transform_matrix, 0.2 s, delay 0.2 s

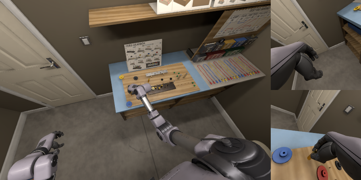R 571 -187 86, 9 5 -99, 87 49 10, 7, tips 19 40 125, 22 63 127, 5 60 126, -15 92 121, -35 79 110. L 441 390 207, 0 0 -100, -100 0 0, 44, tips 15 -18 124, 23 -76 126, 5 -76 125, -13 -76 122, -34 -77 109. Base. Head -29 62. Camera 216 -31 871, 41 -23 -88, -49 -87 0
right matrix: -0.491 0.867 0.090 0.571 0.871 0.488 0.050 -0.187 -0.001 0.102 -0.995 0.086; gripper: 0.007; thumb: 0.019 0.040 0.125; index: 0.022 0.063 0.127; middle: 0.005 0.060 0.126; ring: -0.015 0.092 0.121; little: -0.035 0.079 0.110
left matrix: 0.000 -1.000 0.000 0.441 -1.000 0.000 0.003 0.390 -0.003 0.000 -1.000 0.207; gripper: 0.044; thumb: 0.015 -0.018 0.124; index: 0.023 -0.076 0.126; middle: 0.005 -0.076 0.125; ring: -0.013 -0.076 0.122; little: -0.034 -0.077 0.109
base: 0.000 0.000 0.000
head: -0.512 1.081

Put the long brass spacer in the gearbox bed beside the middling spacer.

right matrix: -0.380 0.918 0.113 0.550 0.925 0.378 0.039 -0.256 -0.007 0.119 -0.993 0.140; gripper: 0.000; thumb: 0.019 0.048 0.122; index: 0.022 0.058 0.126; middle: 0.005 0.056 0.124; ring: -0.015 0.092 0.122
left matrix: 0.000 -1.000 0.000 0.441 -1.000 0.000 0.003 0.389 -0.003 0.000 -1.000 0.206; thumb: 0.014 -0.017 0.124; index: 0.024 -0.076 0.126; ring: -0.014 -0.076 0.122; little: -0.035 -0.077 0.109
head: -0.510 1.079
